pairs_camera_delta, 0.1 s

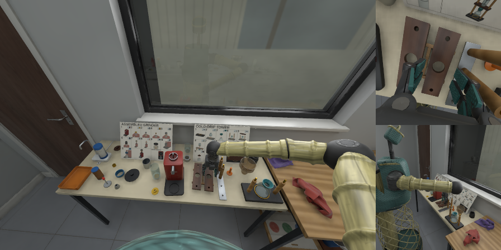R 147 318 847, -1 80 60, 99 8 -10, 67. Base. Camera 840, 0 -80 -60

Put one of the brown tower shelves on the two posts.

position x=+0 y=+3 z=+3
